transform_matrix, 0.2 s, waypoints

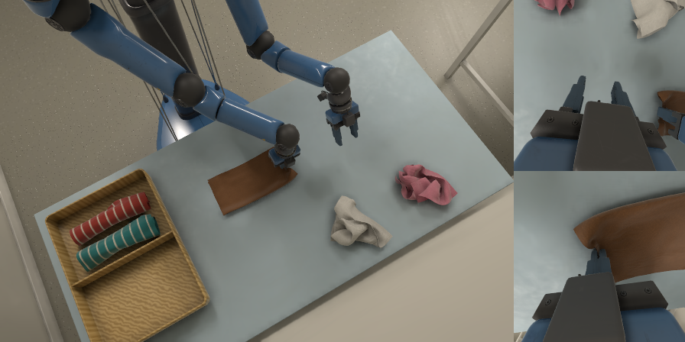R 550 144 14, 0 -5 -100, -2 -100 5, 3. L 601 357 101, 50 0 -86, -1 -100 0, 50. Base. Camera 932 -107 1318, -29 12 -95, 49 87 -4
right matrix: 1.000 -0.016 0.001 0.550 -0.016 -0.999 -0.045 0.144 0.002 0.045 -0.999 0.014; gripper: 0.003
left matrix: 0.864 -0.011 0.504 0.601 -0.011 -1.000 -0.002 0.357 0.504 -0.004 -0.864 0.101; gripper: 0.050
base: 0.000 0.000 0.000

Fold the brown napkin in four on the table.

right matrix: 1.000 -0.016 0.002 0.549 -0.016 -0.999 -0.046 0.140 0.003 0.046 -0.999 0.011; gripper: 0.000
left matrix: 0.864 -0.010 0.504 0.601 -0.011 -1.000 -0.002 0.357 0.504 -0.003 -0.864 0.101
